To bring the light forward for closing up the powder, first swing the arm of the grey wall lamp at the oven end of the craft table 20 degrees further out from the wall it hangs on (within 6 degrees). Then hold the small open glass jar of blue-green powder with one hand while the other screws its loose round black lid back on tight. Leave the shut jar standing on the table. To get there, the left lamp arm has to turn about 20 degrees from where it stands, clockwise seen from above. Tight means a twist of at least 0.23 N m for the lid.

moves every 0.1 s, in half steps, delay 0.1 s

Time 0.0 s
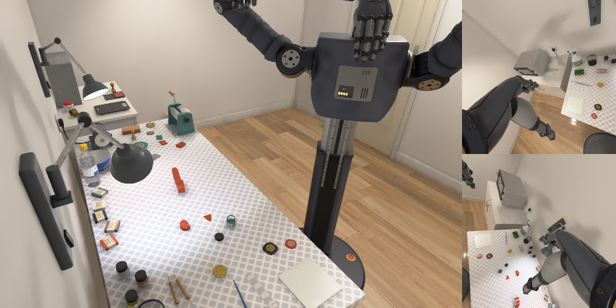C532 R517525483500600500473500404096t515488623i521606624m504606625r487607622l472604602e499530561 L583548442500600500527500596096t515512623i521394624m504394625r487393622l472396602e666514443

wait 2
Ri501500500r500489501l500498501
Ri502500500m501500500r500458494l502476507
Rm502500500r502436467l506446496
Rm502500500r503448447l507438468
Ri501500500r502475456l504461454
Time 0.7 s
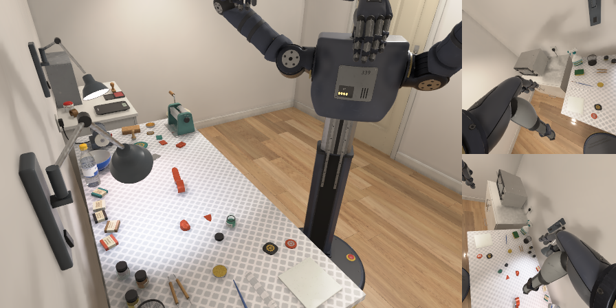C532 R517525483500600500473500404096t515488623i523605624m505606625r488564614l474578609e499530561 L583548442500600500527500596096t515512623i521394624m504394625r487393622l472396602e666514443

Rl502488462
Rl500500484
Rt500501500i500499500m500499500r500501495l501501494
R493504495499504498500t500509501i500488501m500491500
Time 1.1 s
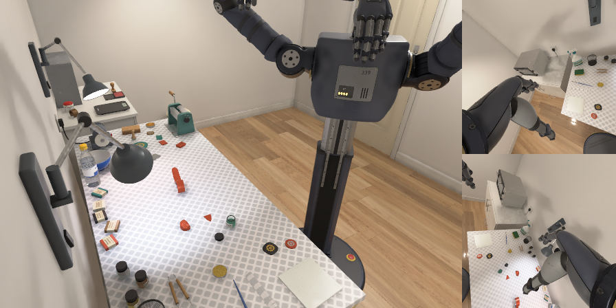C532 R517525483500600500473500404096t515488623i524605624m506606625r490539571l479539562e499530561 L583548442500600500527500596096t515512623i521394624m504394625r487393622l472396602e666514443

R481510487495508497500t500511501i500485501m500488500
R467520475492514496500t500515501i500487500m500488500 L500500500
R454526465489520493500t500512500i500489500m500488500
R445532457487526490500t500513500i500488500m500488500
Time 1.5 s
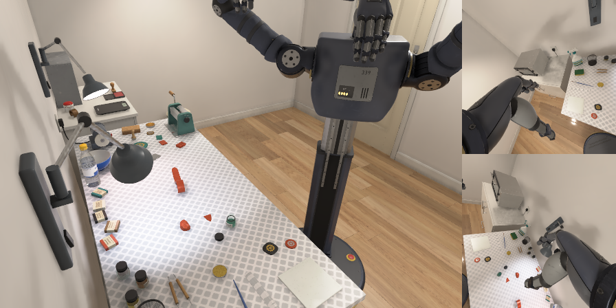C532 R513527480502600497467497405079t515499624i524591625m506595625r490540567l479539559e497533560 L583548442500600500527500596096t515512623i521394624m504394625r487393622l472396602e666514443

R439536454485530491500t500512500i500494500m500488500
R438538452484530493500t500506500i500495500m500495500
R438538452482530491500t500504500i500497500m500495500
R437538451484532490500t500501500i500498500m500499500
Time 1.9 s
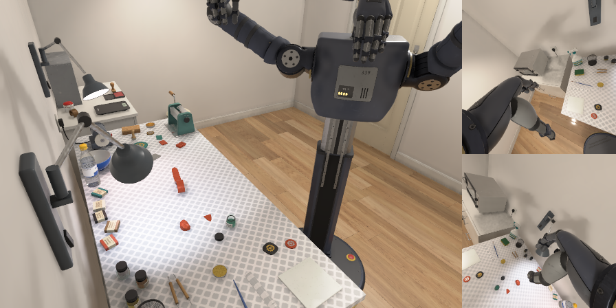C532 R500535470507599485448491415053t515513624i524581625m506582625r490540566l479539559e492540559 L583548442500600500527500596096t515512623i521394624m504394625r487393622l472396602e666514443

R437538451484532490500t500509499i500495500m500494499r500501498l500500499
R437538451482530491500t500503500i500498500m500498500r500500499l500499500
R437538451482530491500t500509499i500495499m500495499r500500498l500500499
R437538451484532490500t500497500i500502500m500501500r500500501l500500501
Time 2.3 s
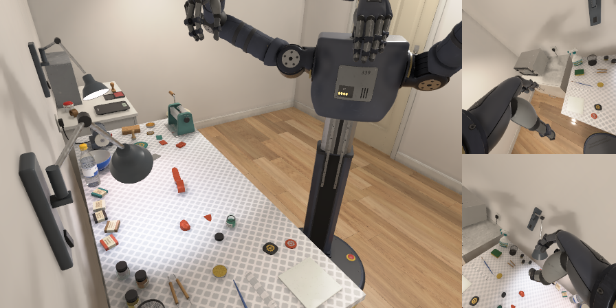C532 R487543459510595471429486430043t515519624i524577625m506577625r490540565l479539559e487546556 L583548442500600500527500596096t515512623i521394624m504394625r487393622l472396602e666514443

R438538452484532490500i500502500
R438538452484530493500
R438538452484530493500
R438538452482532491500
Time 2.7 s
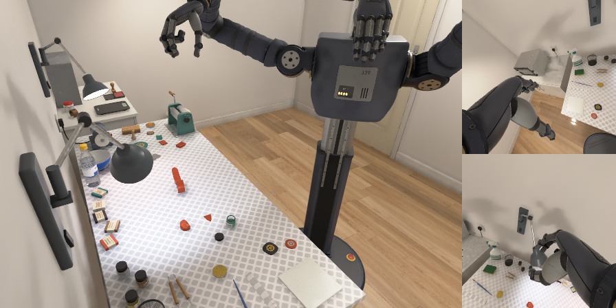C532 R471552447508590457413485453047t515516624i524578625m506578625r490540566l478539560e484549551 L583548442500600500527500596096t515512623i521394624m504394625r487393622l472396602e666514443

R437538451484532490500
R438538450484532490500
R438538450482532491500
R440538451482530491500
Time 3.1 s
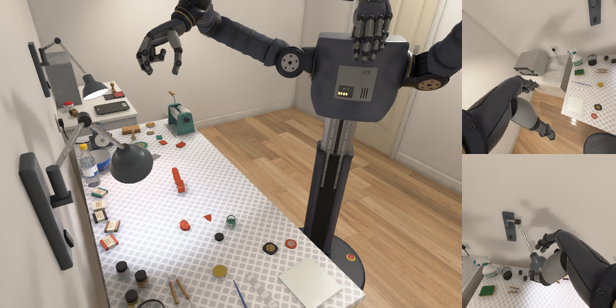C532 R459559437504584447404488473047t515516624i524578625m506578625r490540566l478539560e484547547 L583548442500600500527500596096t515512623i521394624m504394625r487393622l472396602e666514443

R440536451482530491500
R441536453484530490500
R444534453485530491500
R450530458487526493500
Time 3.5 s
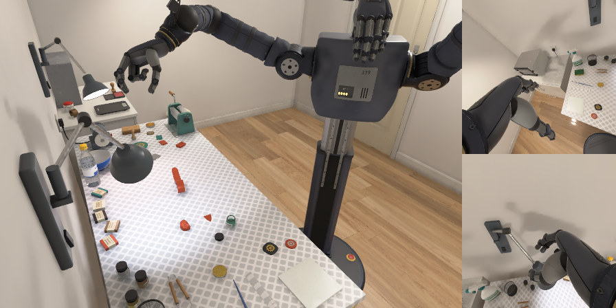C532 R445568426497577437400493496047t515516624i524578625m506578625r490540566l478539560e484542537 L583548442500600500527500596096t515512623i521394624m504394625r487393622l472396602e666514443

R461524465488522494500
R470518473491516495500
R479512481492512496500
R487506490496508498500
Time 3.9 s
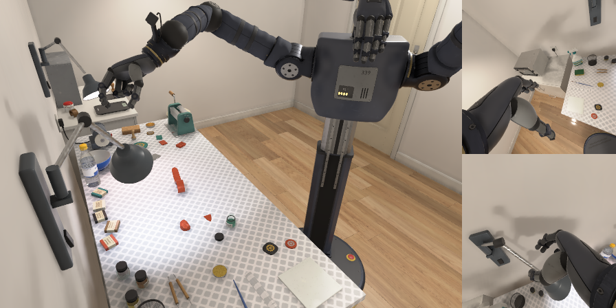C532 R436573418490572431401499513047t515516624i524578625m506578625r490540566l478539560e485539527 L583548442500600500527500596096t515512623i521394624m504394625r487393622l472396602e666514443

R495502497
hold
R500500500
hold
hold
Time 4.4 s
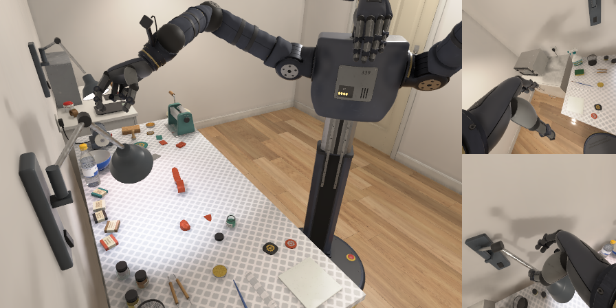C532 R434574417489571431401500516047t515516624i524578625m506578625r490540566l478539560e485538524 L583548442500600500527500596096t515512623i521394624m504394625r487393622l472396602e666514443

R500502497t500501500
R500510490t500505500i500495500m500491500
R498522478
R495532468m500496500
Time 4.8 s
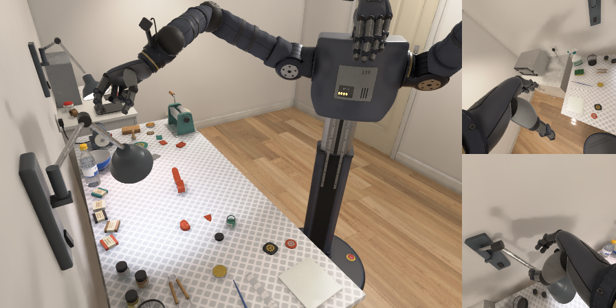C532 R434577414489571431401500516039t515519624i524574625m506572625r490540566l478539560e485538521 L583548442500600500527500596096t515512623i521394624m504394625r487393622l472396602e666514443

R492538462t500503500i500495500m500497500e498512460
R494538464t500503500e500512462
R496532470t500503500
R497522477t500499500i501500500m501500500
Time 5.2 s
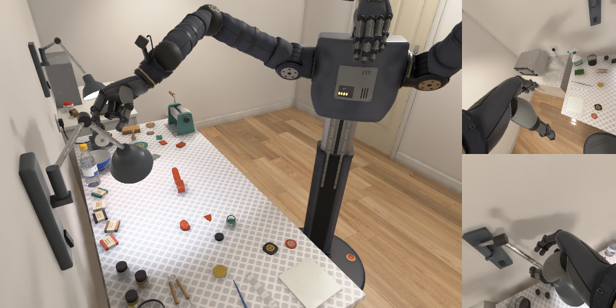C532 R432585407489571431401500516032t515523624i524570625m506569625r490540566l478539560e486540513 L583548442500600500527500596096t515512623i521394624m504394625r487393622l472396602e666514443

R497516484t500504500i500498500m500498500r500500499l500500499
R499508493t500502500i500499500m500500501r500500499l501500500
Rt500504500i499498500m500498500
Rt500500501i500501500m500501500r500500501
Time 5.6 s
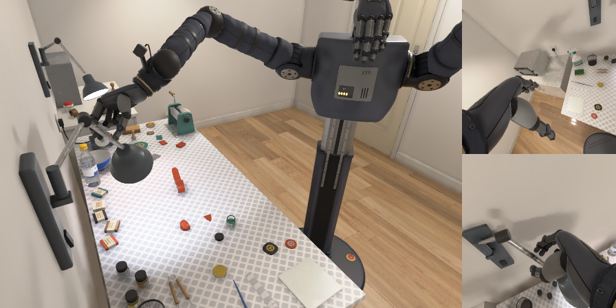C532 R432587405489571431401500516027t515526624i523568625m506568625r490540566l479539559e486541510 L583548442500600500527500596096t515512623i521394624m504394625r487393622l472396602e666514443

hold
Rt500503500i500496500m500496500
Rt500506500
Rt500506499m500495500
Rt500505500i500495500m500495500
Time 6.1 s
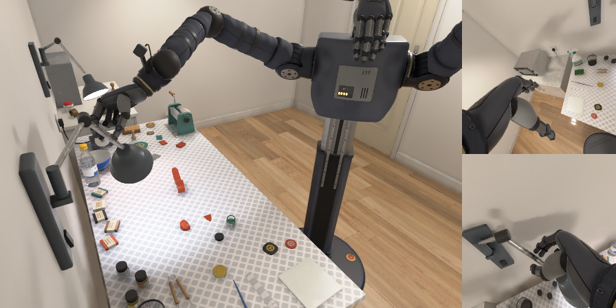C532 R432587405489571431401500516021t515529625i523565625m506565625r490540567l479539560e486541510 L583548442500600500527500596096t515512623i521394624m504394625r487393622l472396602e666514443

Rt500504500m500495500
Rt500504500i500495500m500495500
Rt500504500i500495500m500495500
Rt500505500i500495500m500495500
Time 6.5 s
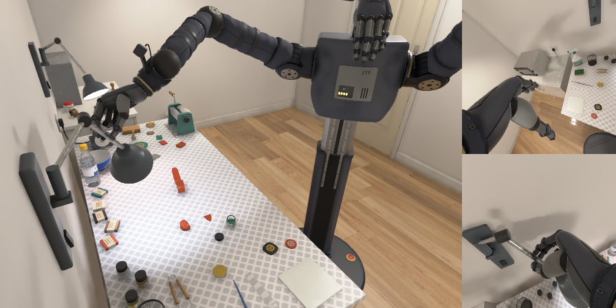C532 R432587405489571431401500516011t516534624i523560625m506560626r490540567l479539560e486541510 L583548442500600500527500596096t515512623i521394624m504394625r487393622l472396602e666514443

Rt499500500i500495500m500500499
R502500499t500507498i499497499m500496498r500500499l500500499
Rt501516494i499494497m499493496r500500497l500500497
Rt502522491i498491495m499489495
R503500500r500500497
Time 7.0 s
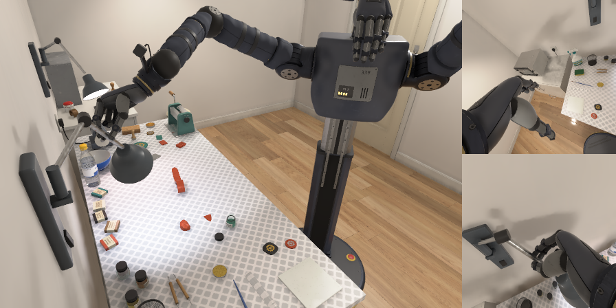C532 R432587405489571431401500516008t515535624i524558626m506558625r490540565l479539559e486541510 L583548442500600500527500596096t515512623i521394624m504394625r487393622l472396602e666514443

R510500500500504500500i498490496r500500497l501501498
R519498498500510500500m500489495l501501498
R529498494498516501500i498489496r500500497l501501498
R536498491498522501500r500500497l500500498
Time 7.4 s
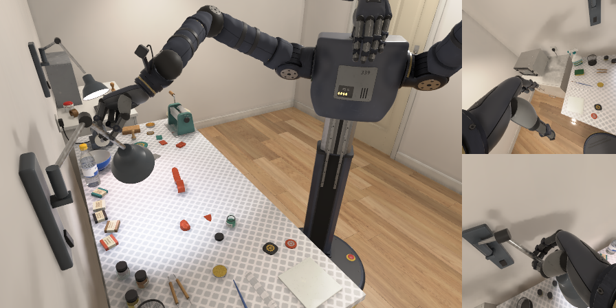C532 R433587404486571431402500519006t515537624i524558625m506558625r490540562l479540556e487540509 L582548442500600500527500596096t515512623i521394624m504394625r487393622l472396602e666514443

R542498489500524500500
R544498485500526500500r500501497l500500498
R543498483500524500500
R540498483500522500500e518498459
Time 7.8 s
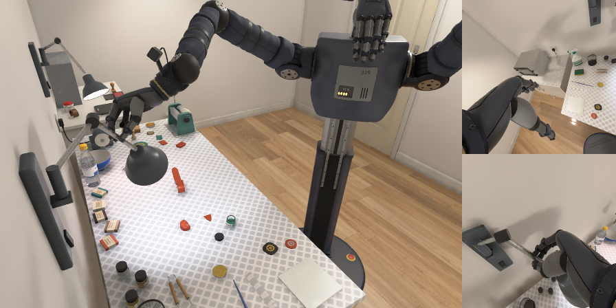C532 R441587402472571435408499538006t515537624i524558625m507558625r490541558l479540553e493535499 L583548442500600500527500596096t515512623i521394624m504394625r487393622l472396602e666514443

R531498485499518498500r500501498l500501499e511508466
R522498489499514498500e507508477
R512498496500508500500
Rr499501499l500501499
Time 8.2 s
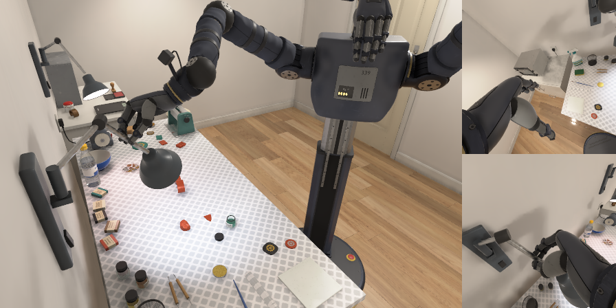C532 R446587400465571438413500549006t515537624i524558625m507558625r490542557l478541552e494536494 L583548442500600500527500596096t515512623i521394624m504394625r487393622l472396602e666514443

R503498500
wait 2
Lr500502500
Li501500500m501500500r500520501l501508504
Li502500500m502500500r501552487l503537506
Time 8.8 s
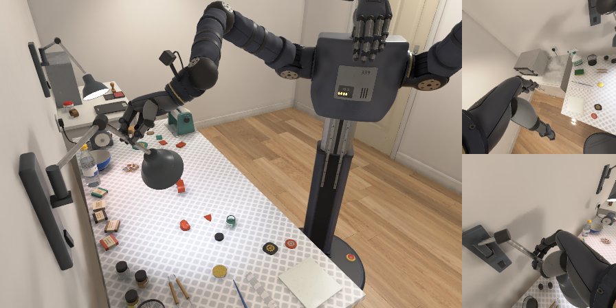C532 R447587399465571439413500550006t515537624i523558625m507558625r490542556l478542551e495536493 L583548442500600500527500596096t515512623i521394624m504394625r487393622l472396602e666514443

Lr502563458l507561486
Li502500500r502543447l506555457
Lr502515460l504527453
Lr501502486l501504471
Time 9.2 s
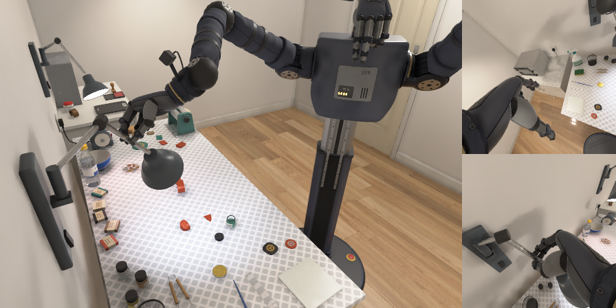C532 R447587399465571439413500550006t515537624i523558625m507558625r490542556l478542551e495536493 L583548442500600500527500596096t515512623i523395624m506394625r489459585l478457590e666514443

Lr500500498l500499491
Rt502515495i499492498m499491497r500501500 Lt500496501i500507501m500504500r500500497l501500497
Rt501505499i500497499m499497499r500501500 L498506501501502502500t500488501i500515501m500512500
R503496500t500499500i500501500m500501500r500499500 L496512501503502503500t500489501i500514501m500512500
